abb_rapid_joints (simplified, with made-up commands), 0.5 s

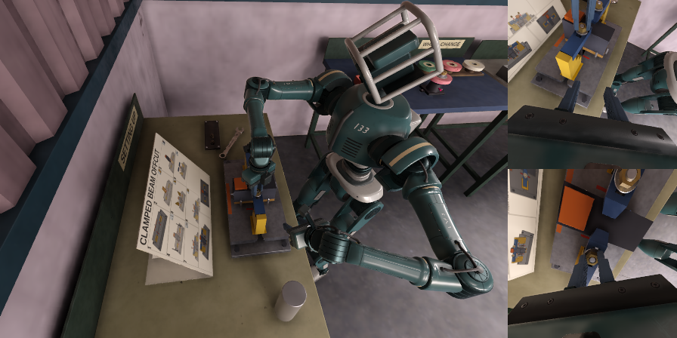R joints 98 8 -93 82 -82 89 144, 460 29 165, 0 0 -100, -94 -34 0, 19. L joints 76 73 -75 110 -54 67 -60, 409 206 185, -1 -72 -69, -100 1 0, 44. Torso joints 464. Base. Camera 712 516 896, -29 -60 -75, -92 38 5
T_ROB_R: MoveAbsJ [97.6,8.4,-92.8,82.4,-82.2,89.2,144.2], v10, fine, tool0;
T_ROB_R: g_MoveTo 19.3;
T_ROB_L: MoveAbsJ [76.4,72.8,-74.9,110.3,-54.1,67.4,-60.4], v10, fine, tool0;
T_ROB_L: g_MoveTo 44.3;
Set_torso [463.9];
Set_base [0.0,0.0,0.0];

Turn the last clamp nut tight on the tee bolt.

T_ROB_R: MoveAbsJ [98.3,8.3,-93.6,82.2,-81.2,88.4,171.9], v10, fine, tool0;
T_ROB_R: g_MoveTo 0.3;
Set_base [0.1,0.2,0.0];
